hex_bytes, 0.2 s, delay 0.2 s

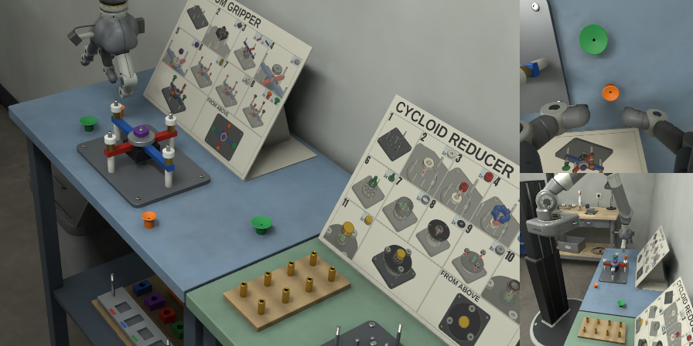R -269 880 1659, -1 100 4, -49 -4 87, 35, tips 0 -30 158, 30 122 160, 0 28 160, -30 124 158. Camera 962, 3 55 83, 100 -5 0

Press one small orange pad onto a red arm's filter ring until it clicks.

7F880987D800800800C5C800800800800800800800800800800800800
